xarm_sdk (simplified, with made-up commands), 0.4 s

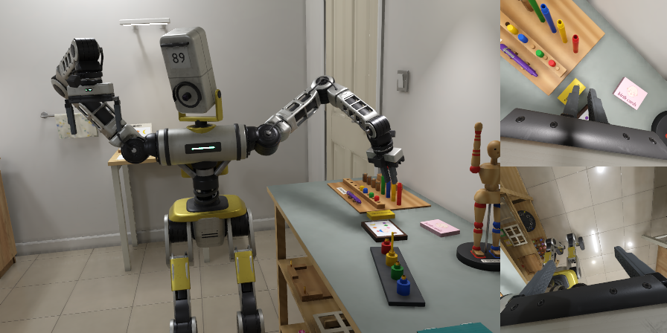R 282 -289 398, 0 0 -100, 0 -100 0, 110. L 165 627 139, -19 33 -93, 86 50 0, 17. Base. Camera 1483 -9 559, -96 11 -24, 13 99 -5
right.set_servo_cartesian([282.0, -288.8, 397.6, -180.0, 0.0, -0.1])
right.set_gripper_position(850)
left.set_servo_cartesian([165.4, 627.1, 139.3, 179.8, -22.2, 120.3])
left.set_gripper_position(133)
base.move(0.0, 0.0, 0.0)

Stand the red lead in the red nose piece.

left.set_servo_cartesian([69.7, 669.6, 139.7, 179.8, -22.2, 120.3])
base.move(0.2, 0.0, 0.0)
